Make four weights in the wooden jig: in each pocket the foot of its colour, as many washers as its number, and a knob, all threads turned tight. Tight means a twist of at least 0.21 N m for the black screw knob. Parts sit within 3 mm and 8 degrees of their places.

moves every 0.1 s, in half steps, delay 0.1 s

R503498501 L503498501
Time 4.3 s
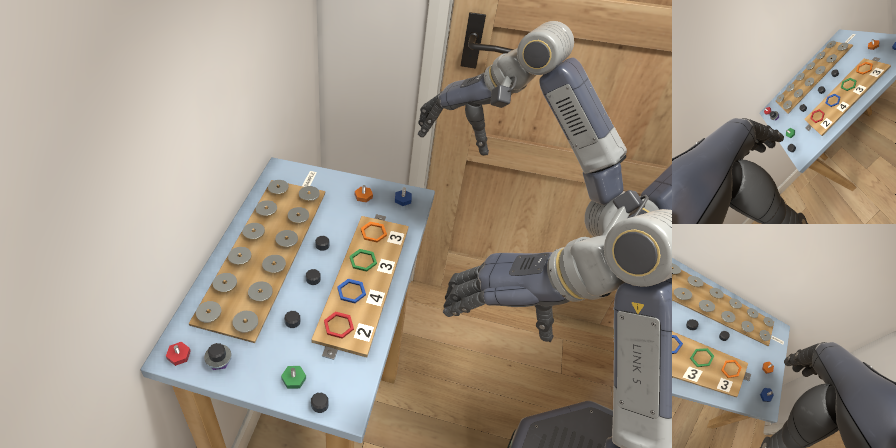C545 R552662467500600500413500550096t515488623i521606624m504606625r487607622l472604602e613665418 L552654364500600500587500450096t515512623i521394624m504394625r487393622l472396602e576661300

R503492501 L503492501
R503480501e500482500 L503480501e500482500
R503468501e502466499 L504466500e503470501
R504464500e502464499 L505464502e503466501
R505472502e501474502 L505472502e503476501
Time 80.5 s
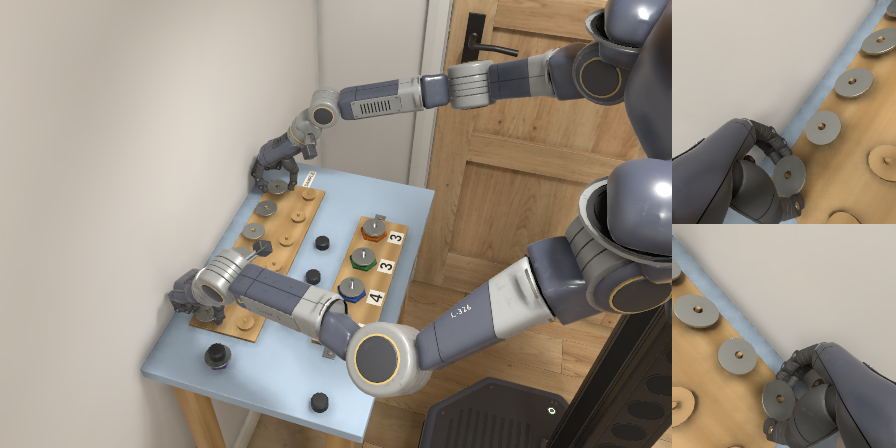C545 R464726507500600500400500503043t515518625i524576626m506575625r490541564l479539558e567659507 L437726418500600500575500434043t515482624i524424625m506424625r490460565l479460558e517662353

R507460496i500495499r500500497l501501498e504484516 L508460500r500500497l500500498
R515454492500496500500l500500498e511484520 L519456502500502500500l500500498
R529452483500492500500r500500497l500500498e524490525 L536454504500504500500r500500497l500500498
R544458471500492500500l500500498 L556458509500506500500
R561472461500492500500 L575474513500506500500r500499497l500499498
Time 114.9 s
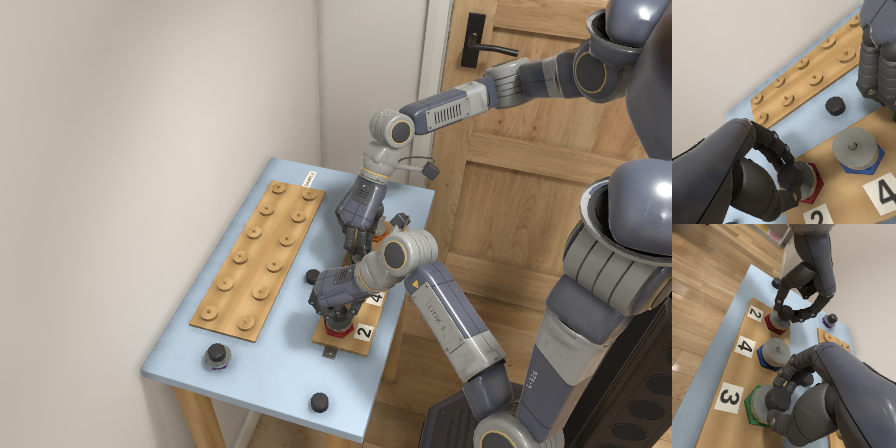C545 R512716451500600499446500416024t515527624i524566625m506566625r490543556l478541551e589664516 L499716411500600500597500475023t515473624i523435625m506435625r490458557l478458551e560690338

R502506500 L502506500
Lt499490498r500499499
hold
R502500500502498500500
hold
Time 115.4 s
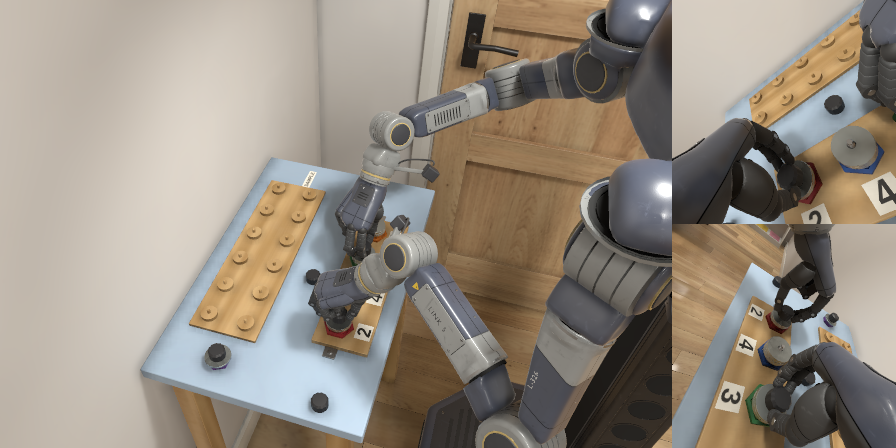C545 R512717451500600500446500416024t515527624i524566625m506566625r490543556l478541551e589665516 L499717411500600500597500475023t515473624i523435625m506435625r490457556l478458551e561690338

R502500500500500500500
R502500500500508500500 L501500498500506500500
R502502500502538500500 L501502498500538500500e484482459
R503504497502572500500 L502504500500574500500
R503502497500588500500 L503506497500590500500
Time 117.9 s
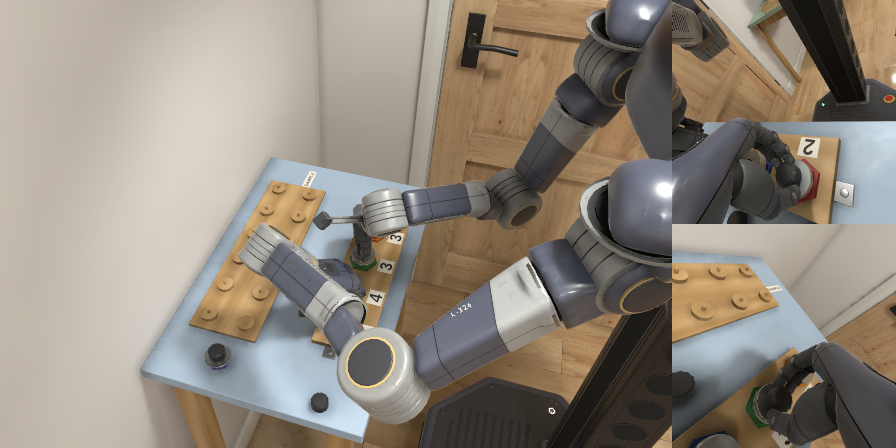C545 R512717451500600500493500600024t515528624i523566625m506566625r490543556l478541551e582689456 L499718411500600500407500462022t515472624i523435626m506435625r490457556l478458551e514653342

hold
R502500500
hold
Rt501505499i500496499m500497499 L502500500500498500500t499495499i500503499m500504499
R502498500500492500500t500501500i500499500m500499500 L502500500500492500500t500499500i500501500m500501500
R502496500500474500500t500499500i500501500m500501500 L502498500500474500500t500501500i500499500m500499500e507502478
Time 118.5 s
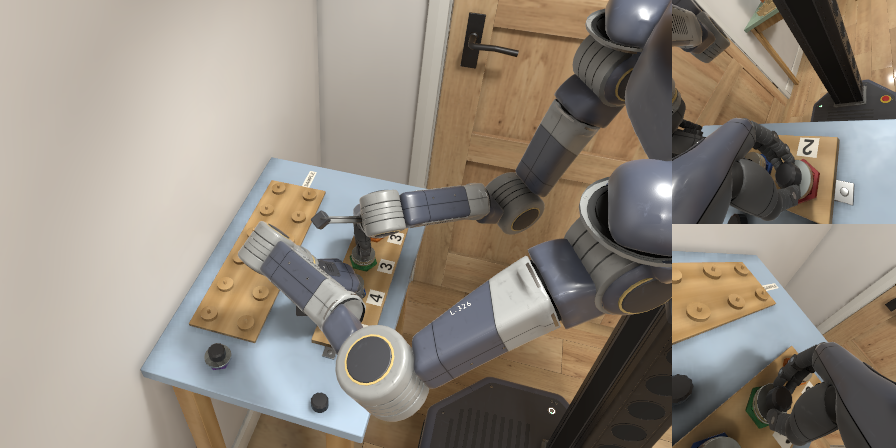C545 R512717451500600500494500600024t516527624i524566625m506566625r490543556l478541551e582689453 L499718411500600500407500463023t515472624i524435625m506435625r490457556l478458551e513653342

R502496500498438500500t500498500i499503500m500503500 L502496500500438500500t500502500i500497500m500498500
R502496500498408500500t500497500i499503500m500503500 L502496500500408500500t500503500i500496500m500496500
R504496501500396500500i500503500 L504496499500396502500t500503500i500496500e562532415
R504498501500394500500r500499501l500500501 L504496499500396500500
R504500501500398502500m500501500r500498504l500499503 L504500501500398500500r500501502l500501501e561522438
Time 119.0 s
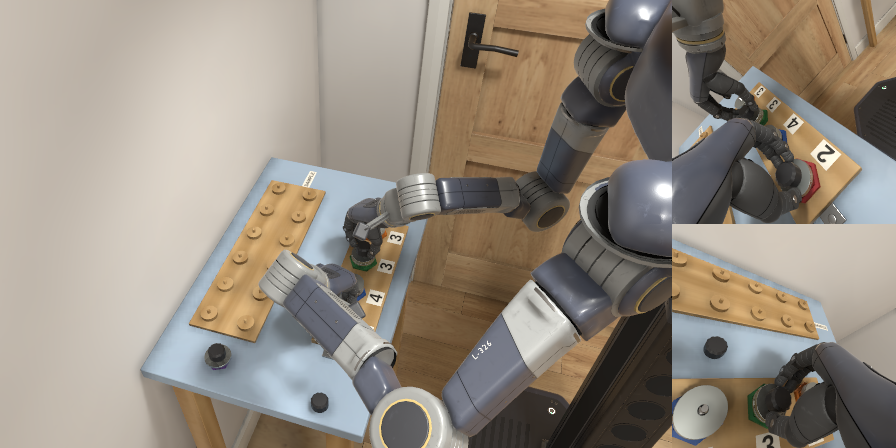C545 R512716451501600500429501570031t515524624i523570626m506570625r490543556l478541551e596694459 L499718410500600500455500411031t514476625i524430626m506430626r490457556l478458551e523658326

R502500501499404502500 L502500501500402500500
R501500504498408500500 L502498501500408500500
R500498502500410500500r500500502l500500502 L502500501500410500500r500500502l500500501
R500498502500410502500r500500502l500500503 L503500503500410500500r500502503l501502503
R500500502500406502500 L502498501500406500500r500503504l501502505
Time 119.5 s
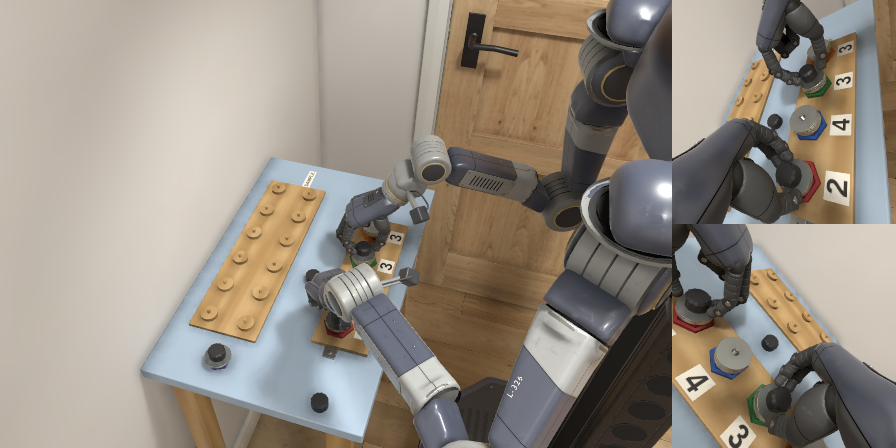C545 R512716451501600500401501489032t515524624i524570626m506570625r490541560l478540554e609695460 L499718410500600500541500409032t514476625i524429626m506430626r490458558l478459552e539666315

R502500501500402500500r500500502 L500498500498402500500r500503504
R502498501498396500500r500500502l501500502 L500500500498396500500r500500502l500500503
R500498502498398500500 L500500500498396500500r500500502l500500503
R500500502500404500500r500500502 L501502498498404500500r500500502l500500502e525546599
R502500500500408500500r500500502l500499501 L503506497496410499500r500500502e482518578
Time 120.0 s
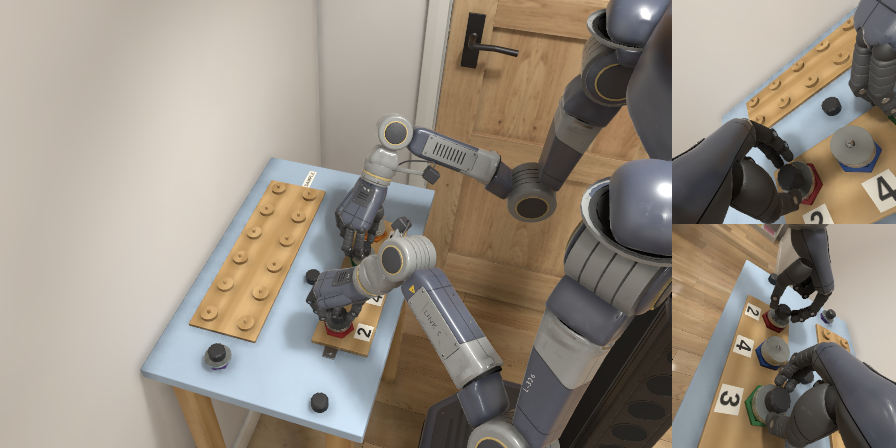C545 R512716451500600500450500413032t515524624i524570626m506570625r490541563l479540558e594693465 L499717411500600501598500480032t514477625i524429626m506430626r490461563l479461558e557687334

R502498500500412500500 L503504497496410499500l500500501
R502498500500412500500r500500502 L504502499498410500500r500499501e442490569
R502498500500430500500r500499501l501500501 L504500499498430500500r500499501
R502498500500458500500 L502498500500458500500
R504500499500476500500 L504500499500474500500
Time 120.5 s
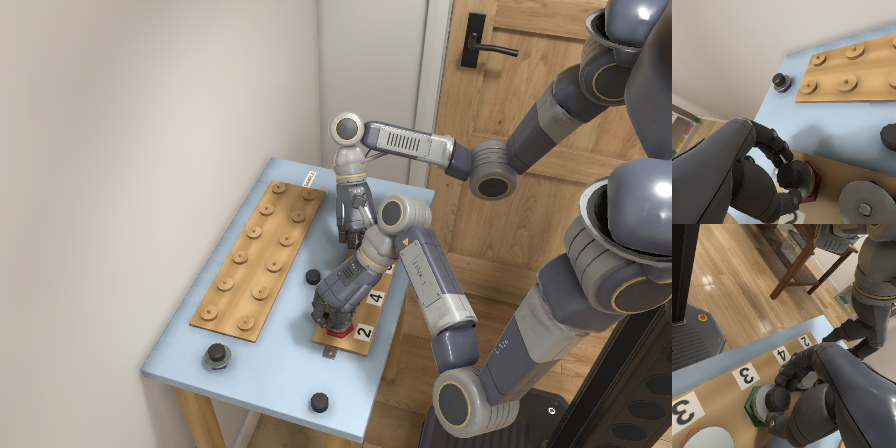C545 R512716451500600500523500403032t515524624i524570626m506570625r490541566l479539559e575685472 L499718411500600500586500551032t514477625i524429626m506430626r490460565l478461560e548688352

R503500497500480500500 L504498499500480500500
R501498498500480500500 L502498500500480500500
R500498500500480500500 L500500500500480498500
R500500500500480500500 L500500500500480498500e499500523
R500500500500480500500 L499496504500480502500e525512537
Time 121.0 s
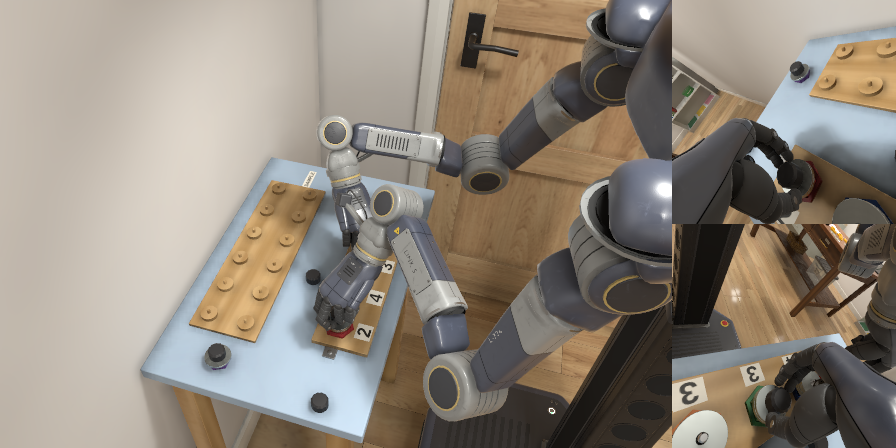C545 R512716451500600500542500409032t515524624i524570626m506570625r490540566l479539559e571682473 L499718411500600500574500568032t514477625i524429626m506430626r490460566l478461560e545687358

R504498499500482500500 L502498501500480502500e551520550
R504498499500480500500e485488514 L503500497500482500500e553518551
R502498500500482500500 L505502495498484499500e541510542
L503502497500490500500
hold
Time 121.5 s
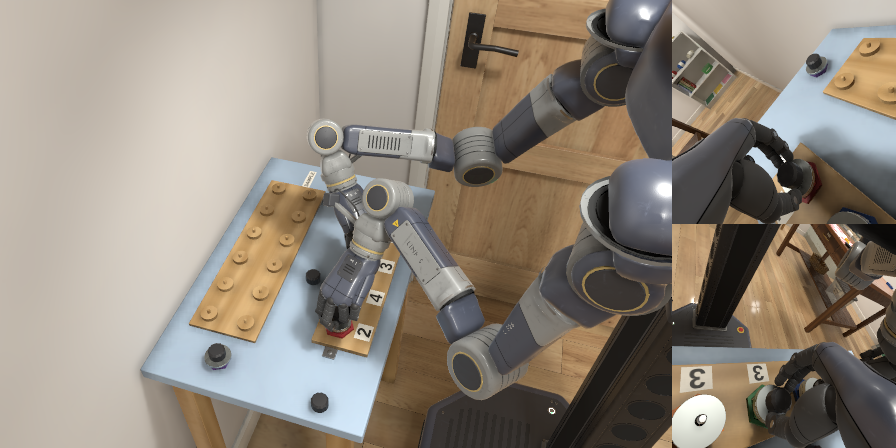C545 R512716451500600500557500418032t515524624i524570626m506570625r490540566l479539559e567679475 L500718411501600500561500579032t514477625i524429626m506430626r490460566l478461560e555691369

R501500498
hold
hold
Rt500502500i500498500m500498500 Lt501497500i500503500m500502500
Rt500505500i500495500m500495500 Lt501494500i500506500m500506500
Ri500495500m500495500 Li500506500
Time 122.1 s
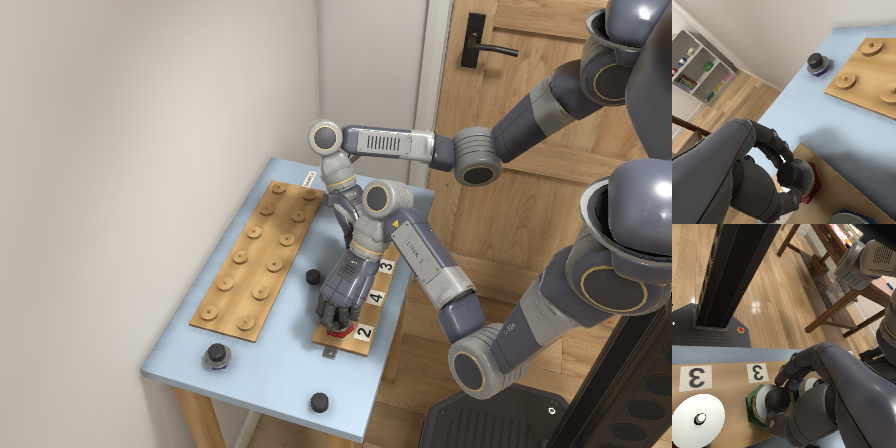C545 R512716451501600500557500418030t516524624i524569626m506569625r490540566l479539559e567679475 L499718411500600500561500579030t515475625i524431626m506431626r490460566l478461560e556691370

R504500499t499505500i500495500m500495500 L500500498t500499500i500502500m500501500
Rt500503499i500499499m500499499 Lt500495499i499502499m500501499l501500499
Rt500508498i500497499m500498499r500500498l500500498 Lt501490497i499504498m500503498r500500497l501500497
Rt501511497i499497499m500496498r500500497 Lt501489497m500504498
R502500500500532502500i499496499l500500497 L502500500500532500500t501489497i500505499m500505498
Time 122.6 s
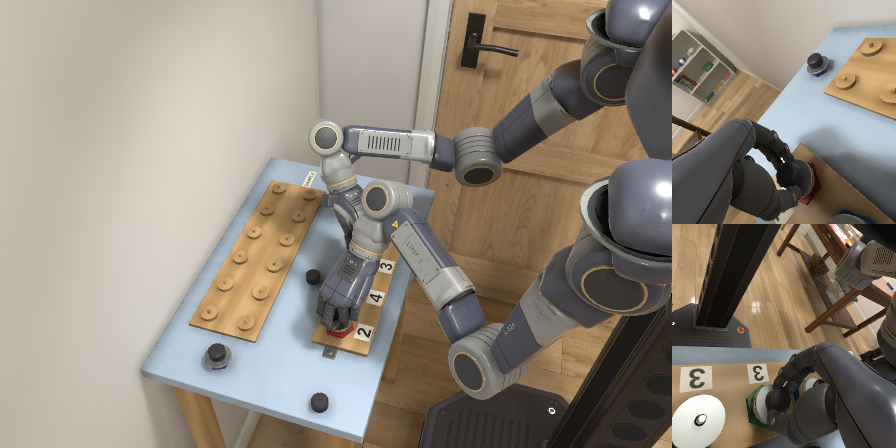C545 R512716451500600500556500417025t515527624i524566625m506567625r490540565l479539559e567679475 L499718411500600500561500579023t515472624i523434625m506434625r490460564l479461558e556691370

R502502500500576502500i499495499m500494498r500500497 L502500500500576500500r500500497l501500497
R503502497500600500500r500500497l501500498 L503500497500602500500
R503502497500608500500l501501498 L503500497500608500500i499505499r500500497
R502502500500606500500t502510498r500500497l501501498 L502500500500604502500r500500497l500500498
R500500500500598500500 L502500500500598502500
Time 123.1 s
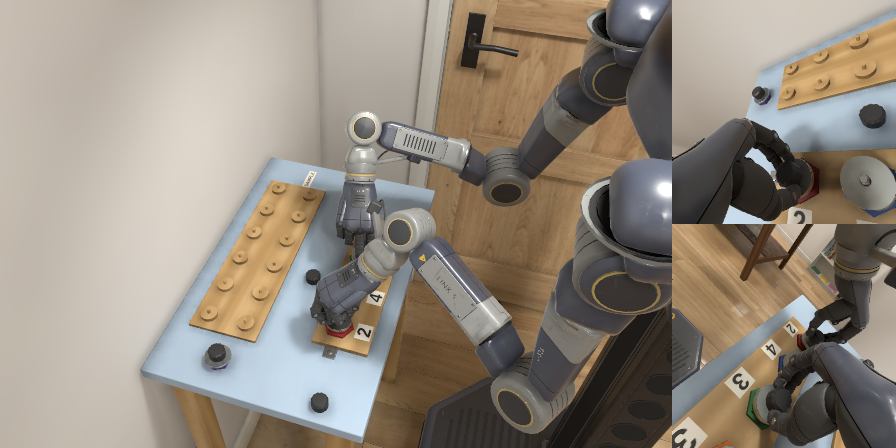C545 R512717451500600500482500402024t514527624i524565625m506566625r491540561l479540555e582689471 L500718411501600500599499514022t515472624i524434625m506434625r491460560l480461554e571694359

R500500500500594500500r499500497l500500498 L501500498500596502500
R502502500500594500500 L502500500500594502500r499499498l500499498
R502502500500594500500r499501498l499500498 L502500500500594500500
R502502500502596500500 L502500500500598500500
R501502498502598500500 L502500500500598500500
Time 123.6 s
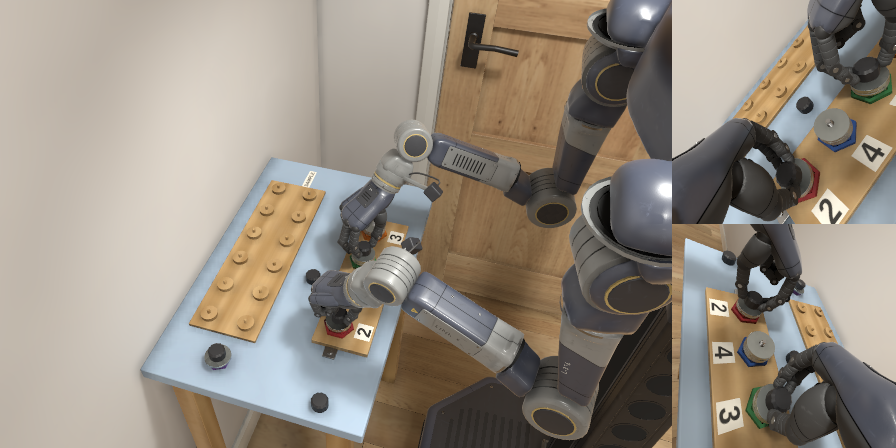C545 R512717451501600500412500453023t515528624i524566625m506566625r490540557l478540552e603694463 L499718411501600499572499431022t515471624i524434625m506434625r490460557l479460552e580695357

R501502498500596502500r500501499l500501499 L502500500500598500500t500491498i499506499r500498499l500499499
R502502500500594502500 L502500500502596500500
R502502500502596500500 L502500500502598500500
R501502498501600498500r500502499 L502500500500600500500
R501502498500604500500 L502500501500604500500
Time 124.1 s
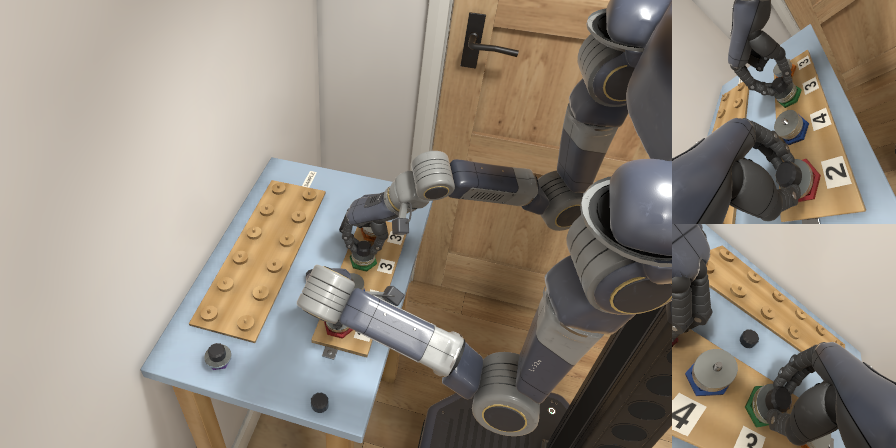C545 R512717451500600500409500542023t516528624i524566625m506566625r490542556l478541551e608695461 L499718411500600500488500401022t515472624i523434626m506434625r490458556l478459551e561693357

R502502500500608500500 L502500501500606500500
R502500500500594500500 L502500500500592500500
R502500500502570500500 L502500500500568500500
R502500500500552498500 L502500500500552500500
R502500500500546498500 L502500500500546500500
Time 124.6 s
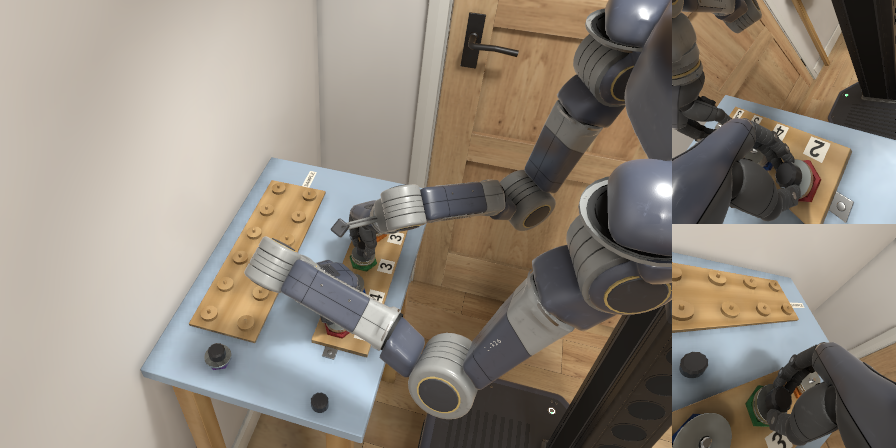C545 R512717451499600500469499595024t515527624i524565625m506566625r490543556l478541551e589692458 L499718411500600500419500442022t515472624i523434626m506434625r490458556l478459551e538683359

R502500500500546498500e463486474 L502498500500544500500e461472499
R502500500500530500500 L502500500500528502500
R502500500500510500500 L502500500500510500500
L502498500500502500500
L502500500
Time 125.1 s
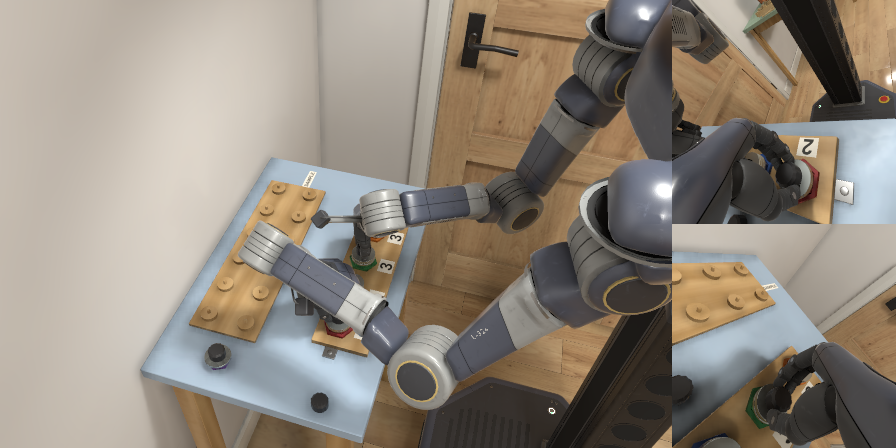C545 R512717451500600500495500600024t516527624i524565625m506566625r490543556l478541551e582689454 L499718411501600500406500465022t515472624i523434626m506435625r490458556l478459551e531678360

R502500500t501509498m500496499 L502500500t500492498i500505499m500503500r500499500l500499500
R502500500500494500500t501504499i500498499m500498499 L502498500500494500500t500496500i500502500m500501500
R504498499500484500500t500499500i500501500m500501500 L502496500500484500500t500501500i500499500m500499500r500501500l500501500e503502485
R504498499500452500500t500498500i500502500m500502500 L502496500500452502500t500502500i499498500m500498499r500501500l500501500e521516468
R502498500500418500500t499497500i500503500m500503500 L504498499500416502500t500503499i499497499m500497499
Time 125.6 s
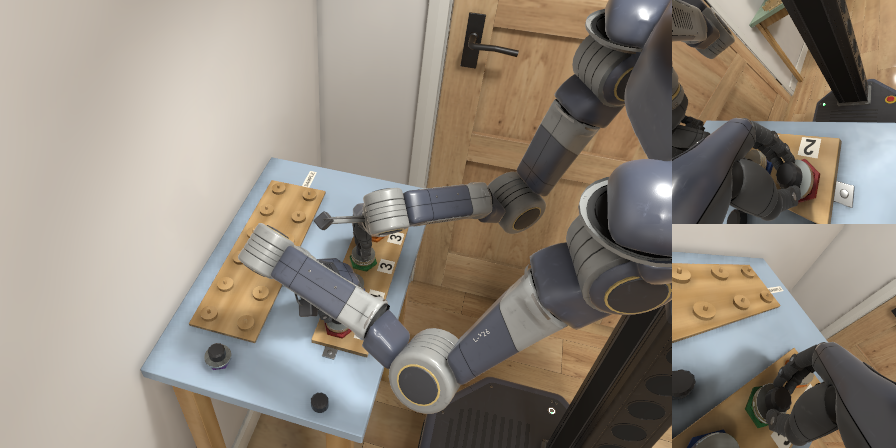C545 R512717451500600500485500599026t516526624i524567625m506567625r490543556l478541551e583690454 L499718411500600499411500455025t515473625i524433626m506433625r490458556l478459551e532679359

R504498501500400500500t500497500m500503500 L504498499500398500500t500503500i500497500m500497500
R504498501500394500500i500502500 L504498501500396500500m500498500
R502498500499396502500t500499500m500501500r500499502l501499503 L502498501500396500500
R500498502499398502500i500501500l501499504 L502498501500398500500i500499500r500500503l501500501
R500500502500400502500t499500500r500498506l500499503 L502500500500402500500r500501503l501501505
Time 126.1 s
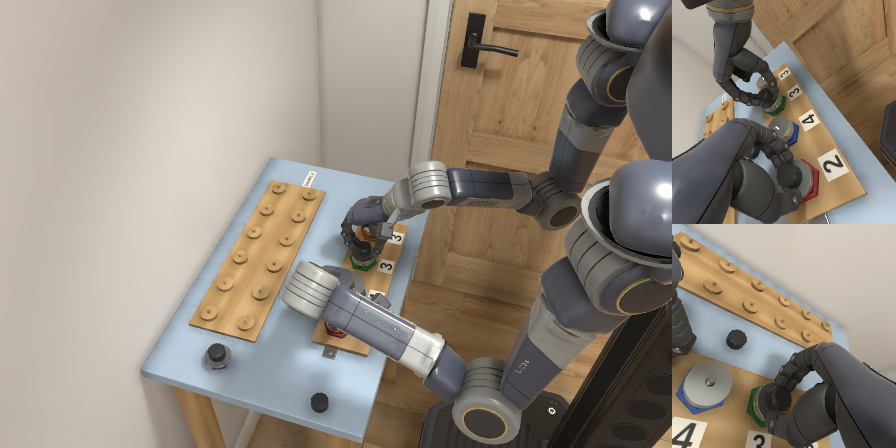C545 R512717450501600500411501545032t516523624i524570625m507570625r490543557l478541552e603695461 L499718411500600500485500401031t514476624i523430626m506430625r490458556l478459551e553690354

R502500501500402500500r500499503l501498503 L502500500500404500500t501500500r500501507l501501504
R502498501500402500500r500497504l501498503 L502500500500402500500l501502504
R500498502499400502500r500498504l501499503 L502500501498400500500l500501504
R500500502498402500500 L502500501498402500500r500500502
R500498500500404500500l500500502 L502500501500406502500r500500502l500499503
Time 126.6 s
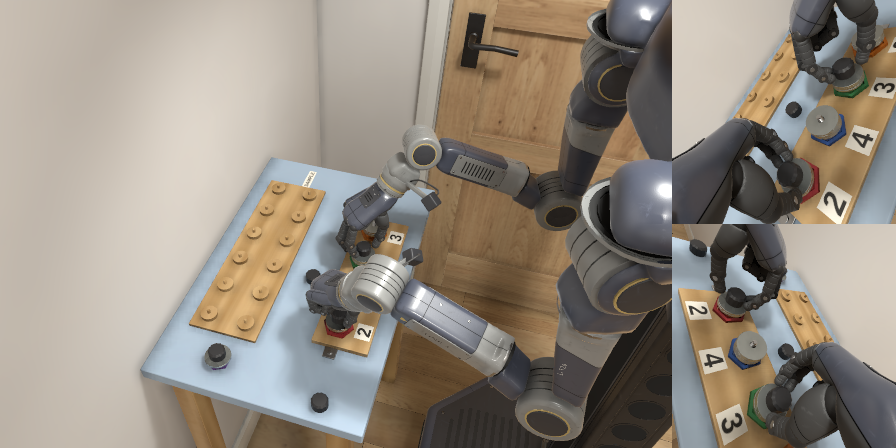C545 R512717451500600500411501455032t515523624i524570625m507570625r490539563l479539557e606695461 L499718410501600500571499430032t515476624i523429626m506430625r490459563l479461557e577695357

R500498500500406500500r500501501 L502500501500408500500r500500502l500500502
R500498500498406500500r500501501e421482523 L502500501498406500500
R502498500498404500500r500501501 L500498502498404500500
R501500498500400500500l500501501 L500498502500400500500
R502500500500398500500r500500501 L500498500500398500500
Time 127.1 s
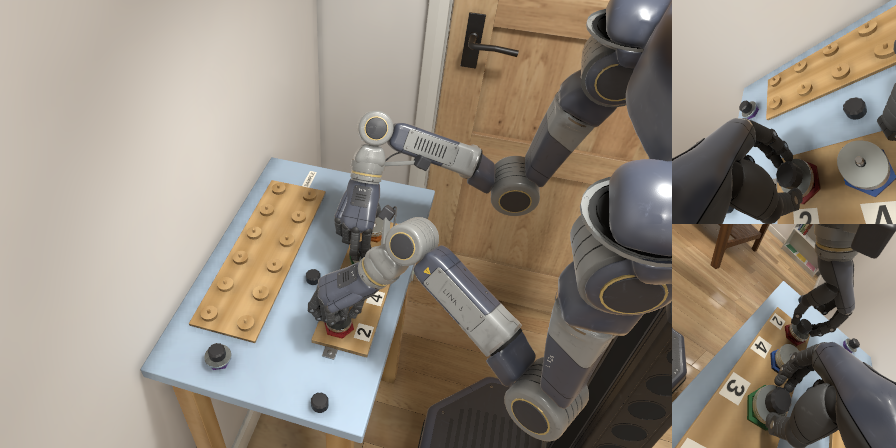C545 R512716451500600500481500402032t515523624i524570625m507570625r490540565l479538559e586691467 L500718411500600500599500512032t515476624i523429626m506430625r490459565l478461560e575695357

R502498500500418500500 L500498498498416500500
R502498501500442500500 L501496498498440500500
R504498499500454500500 L504498499500454498500
R503498497500458502500e469476516 L502498500500456498500
R501500498500462502500e473474527 L500498500500460500500e484490537
